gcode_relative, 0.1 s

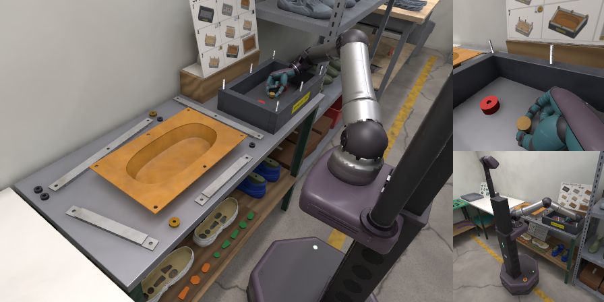R 501 -329 850, -17 65 -74, 96 27 2, 10, tips 18 30 124, 16 65 125, 6 45 62, -10 43 56, -22 42 51. Base. Camera 0 777 1509, 42 -65 -64, -81 -59 7

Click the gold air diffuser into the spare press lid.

G91 G1 X0.1 Y0.4 Z-0.7 A0.1 B0.0 C0.2 S0.0
